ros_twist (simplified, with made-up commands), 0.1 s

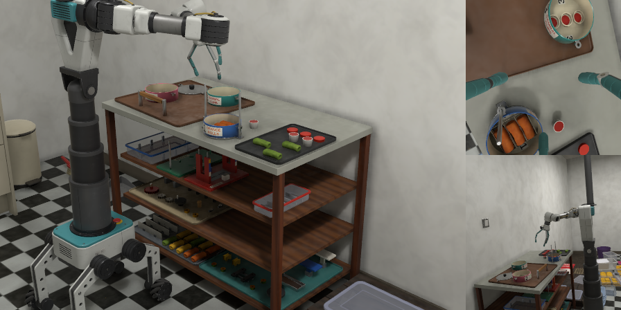R 493 -254 224, 35 3 -94, 58 -79 19, 115, tips 0 -64 200, 55 32 200, -55 32 200. Base. Camera -1514 -2126 995, 69 61 -39, 66 -75 0

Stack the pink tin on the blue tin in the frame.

twist: {linear: {x: 0.050, y: 0.273, z: -0.039}, angular: {x: -0.12, y: 0.24, z: 0.59}}
gripper: {position: 0.145}
thumb: {thumb_x: 0.000, thumb_y: -0.058, thumb_z: 0.000}
index: {index_x: 0.045, index_y: 0.030, index_z: 0.001}
middle: {middle_x: -0.046, middle_y: 0.032, middle_z: 0.001}
cmd_vel: {linear: {x: 0.000, y: 0.000}, angular: {z: 0.00}}
